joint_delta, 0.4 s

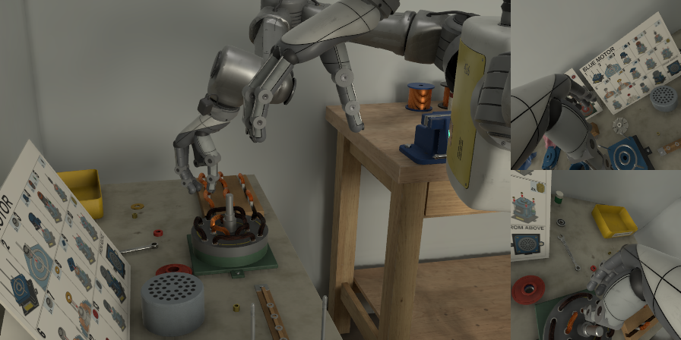R joints 94 34 -88 115 70 -90 128, 583 19 150, -16 9 -98, 88 -44 -18, 22, tips 15 29 134, 26 67 135, 7 69 135, -11 43 71. L joints 101 113 -61 136 -84 92 -111, 368 350 375, 0 0 -100, -92 -39 0, 104, tips 9 10 133, 25 -112 135, 6 -113 135, -11 -113 131. Torso joints 697. Base. Camera 321 1020 566, 15 -92 -35, -99 -16 0

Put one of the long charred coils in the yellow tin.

R496559517535588466631495t500503500i500499500m500499500r500500500 L503498503495503506498500 T496 B500500500
